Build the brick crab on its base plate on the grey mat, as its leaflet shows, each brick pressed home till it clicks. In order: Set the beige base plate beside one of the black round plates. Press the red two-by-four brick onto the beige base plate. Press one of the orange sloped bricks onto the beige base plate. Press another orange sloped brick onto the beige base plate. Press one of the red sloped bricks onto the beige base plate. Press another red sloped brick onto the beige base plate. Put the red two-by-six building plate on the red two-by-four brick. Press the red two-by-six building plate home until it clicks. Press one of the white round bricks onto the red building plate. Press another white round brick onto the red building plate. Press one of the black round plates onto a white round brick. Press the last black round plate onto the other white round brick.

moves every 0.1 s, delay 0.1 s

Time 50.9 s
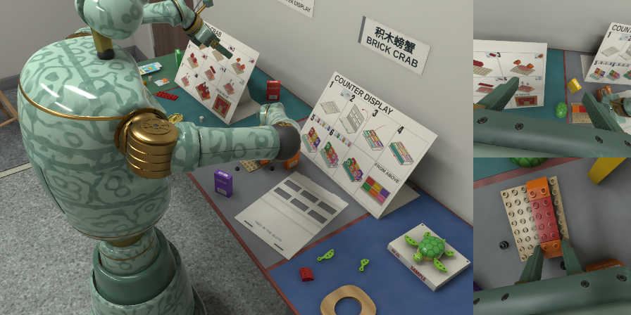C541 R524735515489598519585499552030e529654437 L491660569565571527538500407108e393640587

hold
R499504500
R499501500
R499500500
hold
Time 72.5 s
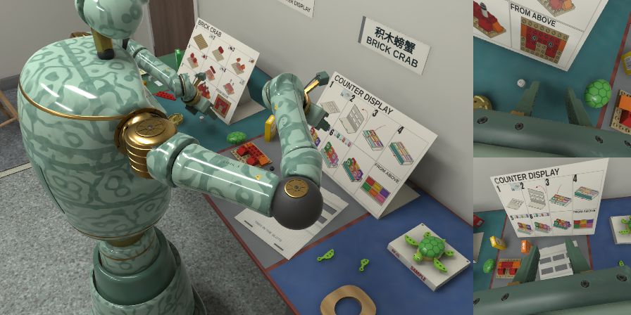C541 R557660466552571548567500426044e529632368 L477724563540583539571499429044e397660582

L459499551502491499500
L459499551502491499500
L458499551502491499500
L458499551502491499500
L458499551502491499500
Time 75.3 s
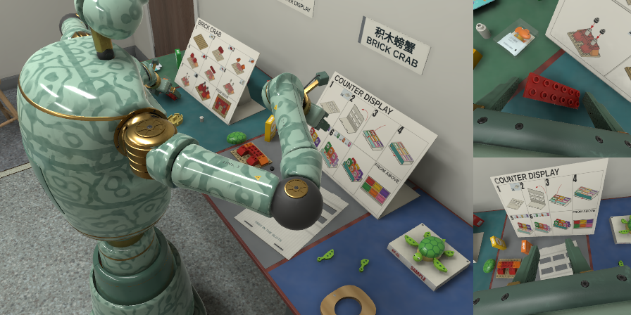C541 R557660466552571548567500426044e529632368 L427739622526578557591500458110e364643579

hold
hold
hold
hold
L500500500500500500460
L499499500500500500460
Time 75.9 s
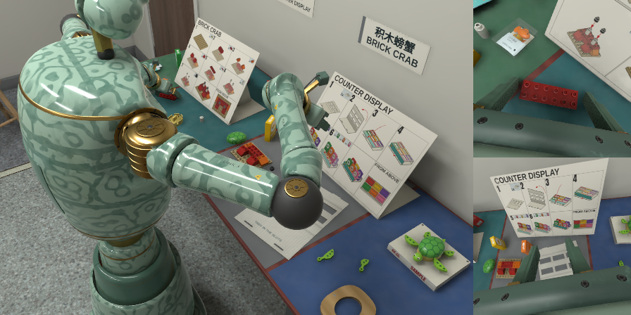C541 R557660466552571547567500426044e529632368 L427739623526578557591500458110e364644579

L499499500500500500460
L500500500500500500490
L500498500500500500490
L500487499500500500490
L501474498500501500500
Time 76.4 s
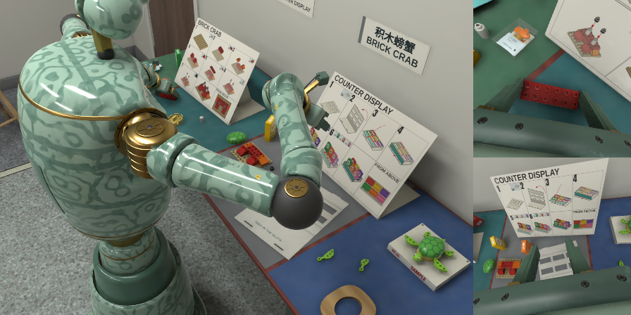C541 R557660466552571547567500426044e529632368 L427739623526578557591500458095e364643579

L508462491500503500500
L516456481500506500500
L528462468500507500500
L538474458500507500500
L544486453500508500500
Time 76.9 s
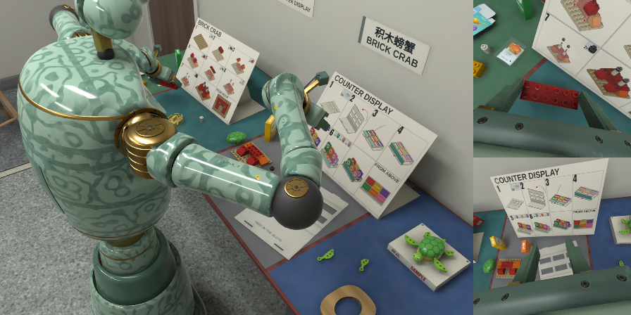C541 R557660466552571547567500426044e529632368 L434720615530578555587501452095e358636577

L545493451500508500500e527518511
L545497450499507500500
L546499451500508500500
L545501450500508500500
L545500450499507499500
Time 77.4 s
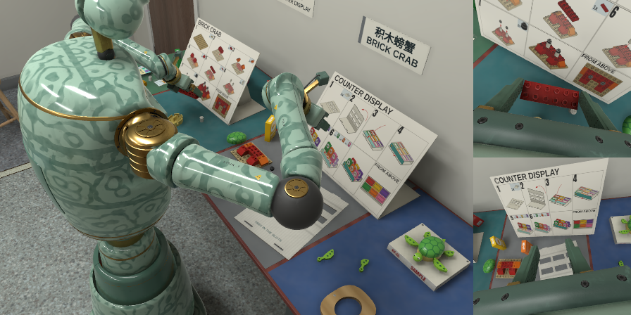C541 R557660466552571547567500426044e529632368 L459715589537578550580501439095e374646583

L545500450499507499500
L545500450500508500500e556522496
L545499450500508500500
L544499450500508500500
L544500450500508500500
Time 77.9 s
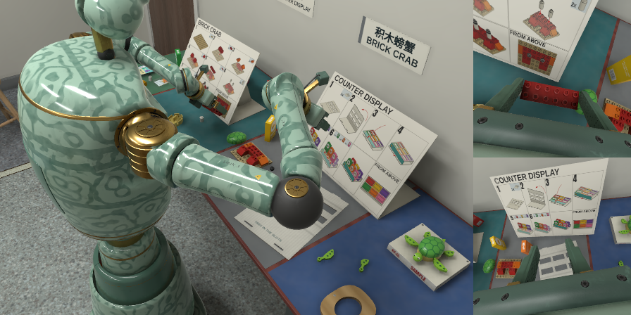C541 R557660466552571547567500426044e529632368 L484715561545578544570500429095e404659582

L544500450500508499500
L544501450499507499500
L543504451499507500500
L539508455500507500500
L533512461500507499500
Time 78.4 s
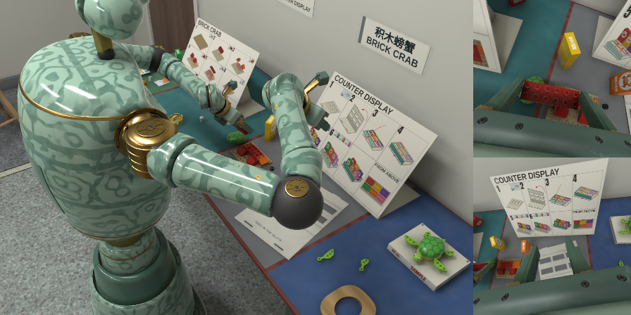C541 R557660466552571547567500426044e529632368 L509716534550578538560500420095e433668568

L521516475500505499500
L510517488499503500500
L503511496499502500500
hold
hold
